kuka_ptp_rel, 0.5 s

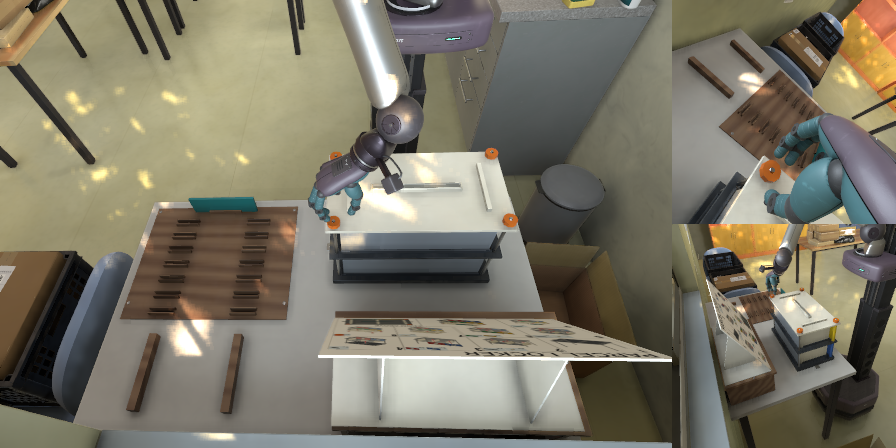R joints 37 59 39 100 89 -64 -43, 527 -168 285, 0 1 -100, 13 -99 -1, 36, tips 15 22 124, 24 72 126, 6 72 125, -10 40 66, -21 39 59. Torso joints 924. Base. Camera 999 -123 917, -57 -6 -82, -3 100 -6

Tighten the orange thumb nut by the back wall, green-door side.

PTP_REL {A1 -0.45, A2 2.95, A3 -2.15, A4 -0.93, A5 -3.35, A6 2.00, A7 1.57}
